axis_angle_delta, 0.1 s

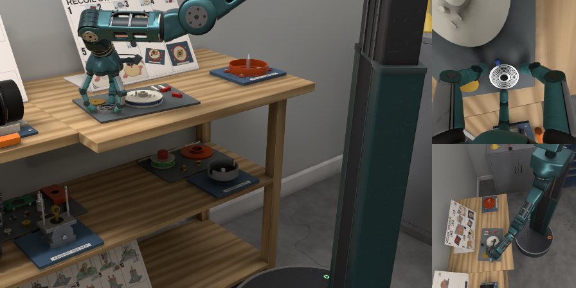R 597 -119 27, 0 0 -100, 17 99 0, 65, tips 0 -41 152, 35 20 152, -35 20 152. Base. Camera 351 1373 555, -3 -92 -40, -100 3 2

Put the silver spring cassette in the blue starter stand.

position: 0.0 0.1 -0.4; rotation: -0.38 -0.92 0.11 0.2; gripper: 6.5; thumb: 0.0 0.0 0.0; index: 0.0 0.0 0.0; middle: 0.0 0.0 0.0
base: 0.0 0.0 0.0
